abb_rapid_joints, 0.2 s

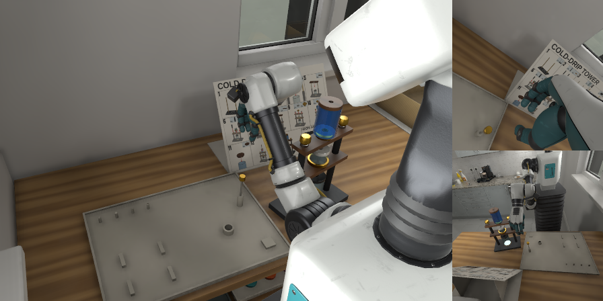R joints 39 1 100 -6 -101 9, 571 -258 255, 0 1 -100, 98 -21 0, 30, tips 15 25 124, 23 69 125, 6 69 125, -10 40 66, -22 39 60. Torso joints 372. Base. Camera -101 271 825, 66 -45 -60, -54 -84 4
MoveAbsJ [39.4,1.4,99.7,-5.6,-101.3,8.5], vmax, fine, tool0;
g_MoveTo 29.7;
Set_thumb [15.3,24.5,123.9];
Set_index [23.2,69.1,124.9];
Set_middle [6.2,69.3,125.1];
Set_ring [-9.5,40.4,66.1];
Set_little [-21.6,39.1,59.8];
Set_torso [372.2];
Set_base [0.0,0.0,0.0];

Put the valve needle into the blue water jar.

MoveAbsJ [32.4,-1.3,100.3,-8.0,-95.3,9.0], vmax, fine, tool0;
g_MoveTo 29.3;
Set_thumb [15.5,24.5,123.9];
Set_index [23.2,69.2,124.9];
Set_middle [6.2,69.4,125.0];
Set_ring [-9.5,40.4,66.2];
Set_little [-20.7,39.0,59.1];
Set_base [0.1,0.0,0.0];
